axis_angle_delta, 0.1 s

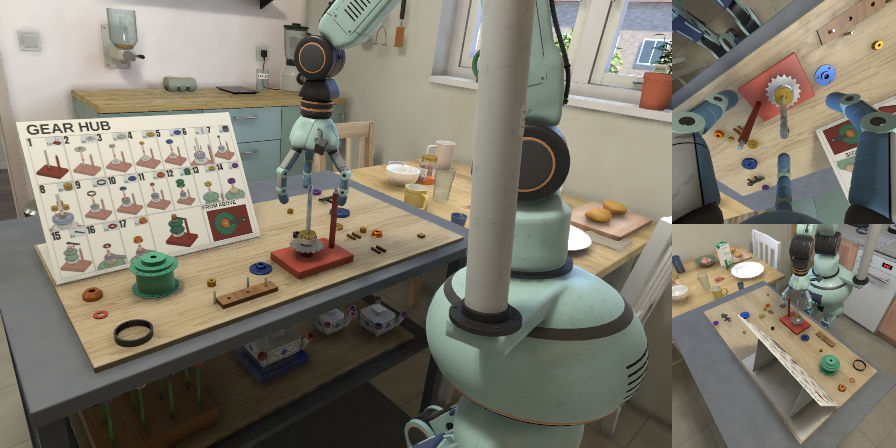R 324 123 171, 1 0 -100, 91 41 1, 107, tips 0 -65 147, 52 30 146, -52 30 147. Base. Camera -295 715 466, 62 -68 -39, -71 -70 8

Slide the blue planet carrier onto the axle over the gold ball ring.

position: 0.3 -0.5 3.2; rotation: -0.35 0.94 -0.06 0.2; gripper: 8.9; thumb: 0.0 0.7 0.0; index: -1.1 -0.6 0.0; middle: 1.0 -0.6 0.0
base: 0.0 0.0 0.0
